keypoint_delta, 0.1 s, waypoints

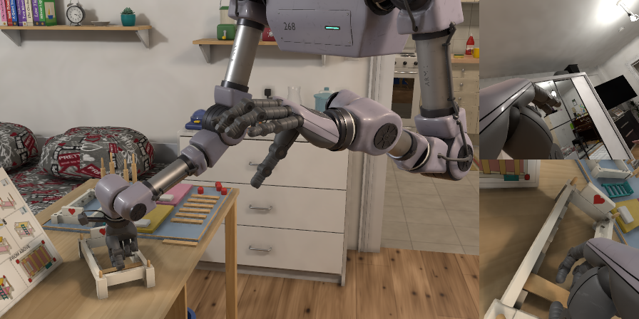R -303 641 1190, 17 94 -29, -27 33 90, 13, tips 16 27 108, 23 66 110, 5 44 73, -11 40 65, -27 37 59. L 1 202 716, -78 54 -30, 42 83 37, 96, tips 15 12 123, 26 -105 124, 5 -106 125, -16 -106 122, -40 -102 103. Base. Camera 679, 0 28 96, 100 0 0

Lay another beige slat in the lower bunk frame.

R499486501503496494501500502t500500500i500499500m500500500r500500500l500500500 L500500501 B500500500
